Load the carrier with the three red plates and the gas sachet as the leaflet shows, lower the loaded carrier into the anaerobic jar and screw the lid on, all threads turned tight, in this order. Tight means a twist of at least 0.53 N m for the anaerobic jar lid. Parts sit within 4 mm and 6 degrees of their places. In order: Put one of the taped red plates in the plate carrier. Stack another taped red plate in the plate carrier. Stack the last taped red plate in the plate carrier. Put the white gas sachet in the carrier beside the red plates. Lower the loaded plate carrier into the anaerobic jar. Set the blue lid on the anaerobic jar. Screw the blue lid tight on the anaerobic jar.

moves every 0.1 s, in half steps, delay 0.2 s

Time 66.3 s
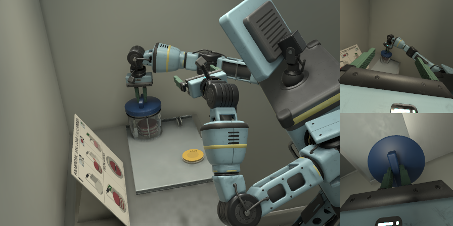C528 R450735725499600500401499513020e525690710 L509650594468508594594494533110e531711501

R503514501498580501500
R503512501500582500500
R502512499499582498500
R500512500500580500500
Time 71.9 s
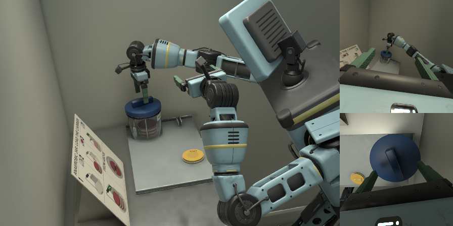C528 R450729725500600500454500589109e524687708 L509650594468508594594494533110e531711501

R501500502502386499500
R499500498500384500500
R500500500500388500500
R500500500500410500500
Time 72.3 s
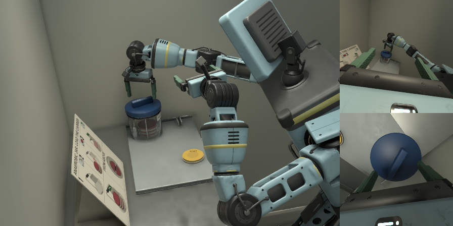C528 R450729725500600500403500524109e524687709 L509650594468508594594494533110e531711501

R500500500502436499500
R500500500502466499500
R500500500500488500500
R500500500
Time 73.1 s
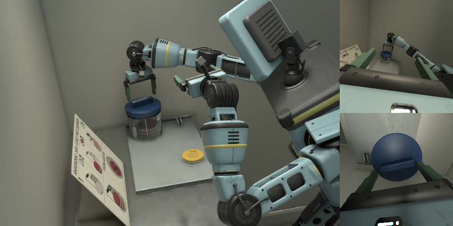C528 R450729725500600500412499453109e524687709 L509650594468508594594494533110e531711501

R500526496
R499532498
R500530500
R500524500
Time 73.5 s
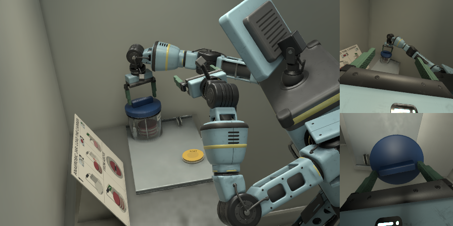C528 R450733724501600500412501453109e524689709 L509650594468508594594494533110e531711501

R502514499
hold
hold
hold
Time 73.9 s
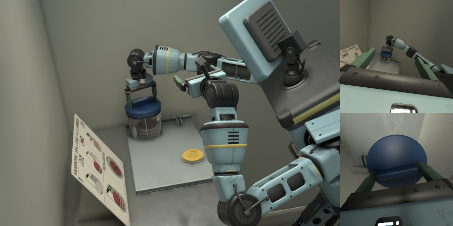C528 R450738724501600500411501454109e525691710 L509650594468508594594494533110e531711501

R498500501500500500480
hold
hold
hold
hold
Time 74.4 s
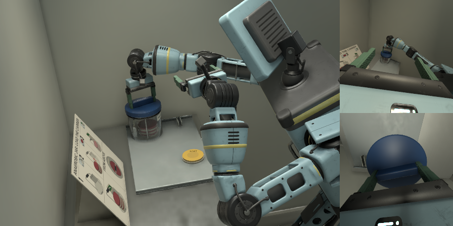C528 R450738724501600500411501454100e525691710 L509650594468508594594494533110e531711501

hold
R500500500500502500500
R500504500500522500500
R500510500500548500500
R500516500500566500500
R500522500500576500500
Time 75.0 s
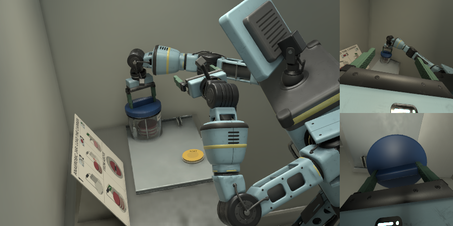C528 R450738724501600500411501455100e525691710 L509650594468508594594494533110e531711501

R500528500500580500500
R502534499500580500500
R503538501500582500500
R503540501500582500500
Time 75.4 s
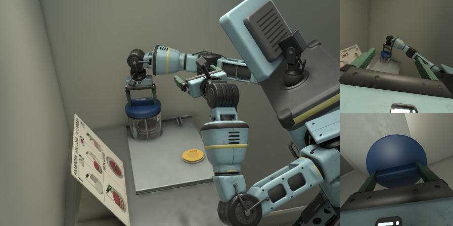C528 R450738724500600500400500503100e525692710 L509650594468508594594494533110e531711501

R503544501500580500500
R502544499500580500500
R500546500499582498500
R500546500500580500500
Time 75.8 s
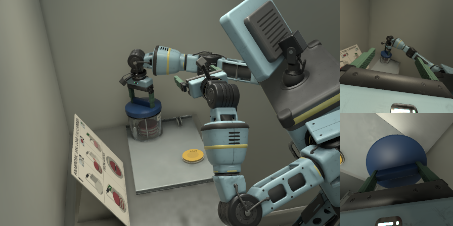C528 R450738724500600500423500564100e525692710 L510650594468508594594494533110e531711501

R500544500502580499500
R500546500502580499500
R500546500502580499500
R499546498502580499500
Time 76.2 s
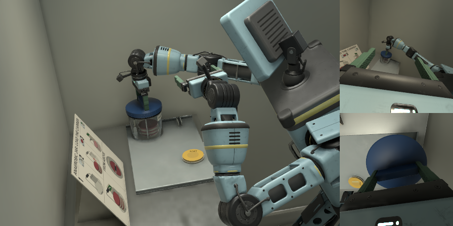C528 R450738724500600499465500594100e525693710 L510650594468508594594494533110e531711501

R499546498502582499500
R499546498501580497500
R499546498499580498500
R499546498500580500500
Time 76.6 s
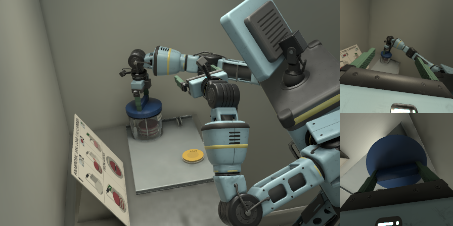C528 R450738724500600500531500595100e525693710 L510650594468508594594494533110e531711501

R498546496499580498500
R498546496499580498500
R498546496500580500500
R498546496500580500500
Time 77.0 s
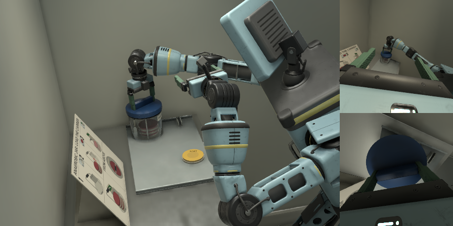C528 R450738725500600500579500561100e525693710 L510650594468508594594494533110e531711501

R497546497500580500500
R496546495500578500500
R496546495500570500500
R496546495500558500500
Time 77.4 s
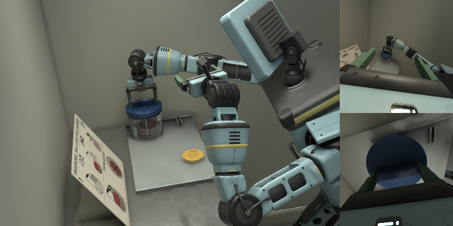C528 R451739725500600500599500514100e525694710 L510650594468508594594494533110e531711501

R496546495500546500500
R496548495500536500500
R494548496500526500500
R494548496500520500500
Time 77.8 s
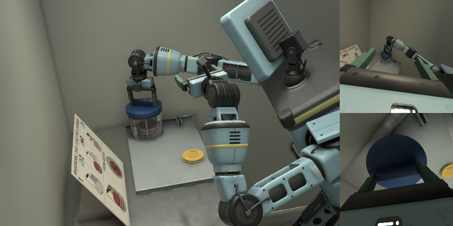C528 R451739725501600500593500464100e525694710 L510650594468508594594494533110e531711501

R494546496500516500500
hold
hold
R494546496500504500500
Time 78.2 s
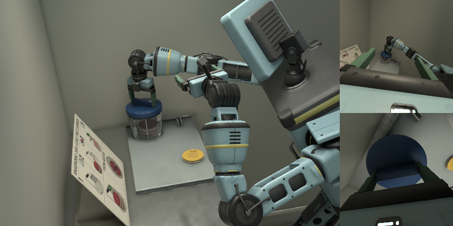C528 R451739725501600500587499451100e525694710 L510650594468508594594494533110e531711501

R494548496500512500500
R494548496500520500500
R493548499500522500500
R494548501500522500500
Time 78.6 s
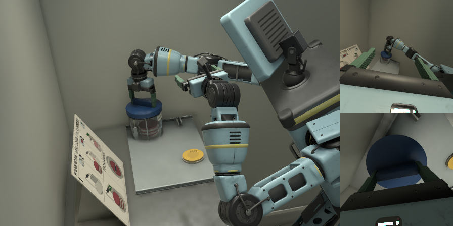C528 R451739724501600500586499448100e525694710 L510650594468508594594494533110e531711501

R494548501500516500500
hold
hold
R494538501
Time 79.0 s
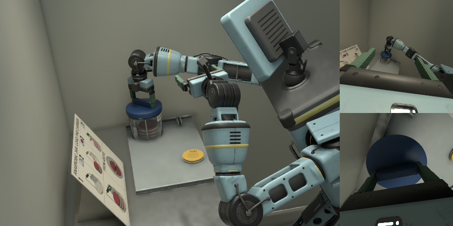C528 R451739724501600500580499440100e525694710 L510650594468508594594494533110e531711501

R494530501
R494520501
R494512501500504500510
R495510502
hold
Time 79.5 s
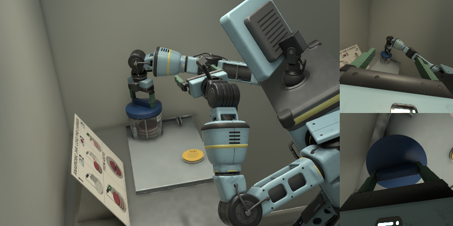C528 R451739724501600500579499438100e525694710 L510650594468508594594494533110e531711501

hold
R500508500
R500494500
R500472500
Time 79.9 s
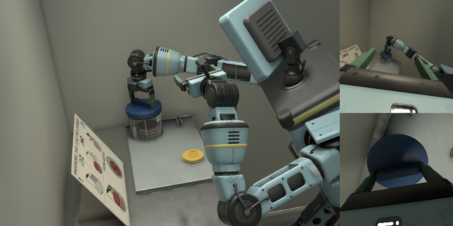C528 R450739724500600500578499438109e525694710 L509650594468508594594494533110e531711501

R505438502499502503500
R513418505498500505500
R526436515495500513500
R539466520490500517500
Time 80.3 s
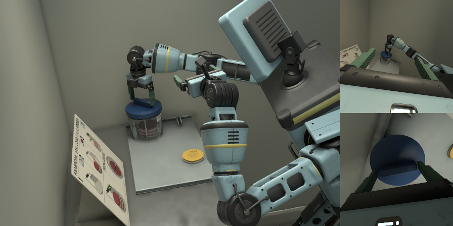C528 R450732724500600499578500437110e525691710 L509650594468508594594494533110e531711501

R548484524489500520500
R556486527486500524500
R564490530484500529500
R558492527487500525500
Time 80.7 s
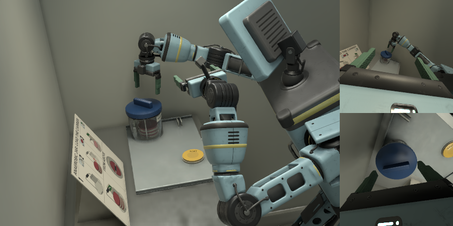C528 R458722728488599494578506437110e537692725 L509650594468508594594494533110e531711501

R541494519490500517500
R519498507
R505502502
hold
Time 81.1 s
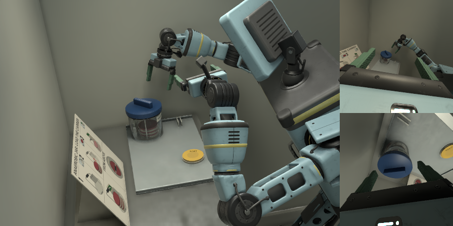C528 R470719734470595486576514436110e557695739 L509650594468508594594494533110e531711501

R501502502498500501500
hold
R500500500
hold
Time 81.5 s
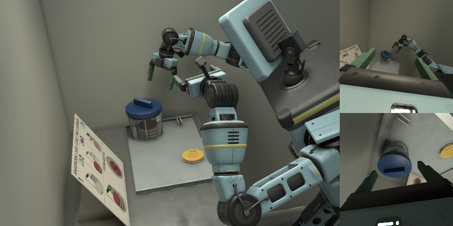C528 R470719734470594485575514436110e559695740 L509650594468508594594494533110e531711501

hold
hold
hold
hold
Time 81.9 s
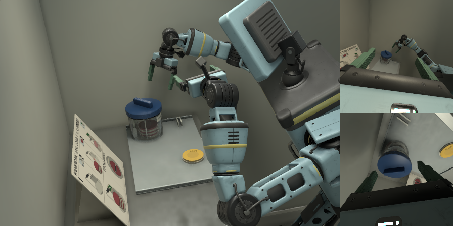C528 R470719734469594485575514436110e559695740 L509650594468508594594494533110e531711501

hold
hold
hold
hold
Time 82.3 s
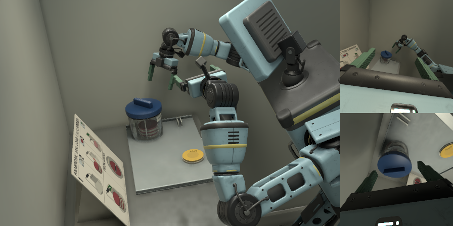C528 R470719734469594485575514436110e559695740 L509650594468508594594494533110e531711501

hold
hold
hold
hold
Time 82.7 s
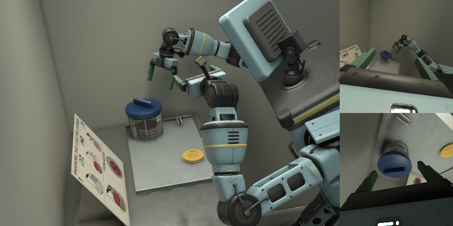C528 R470719734469594485575514436110e559695740 L509650594468508594594494533110e531711501

done
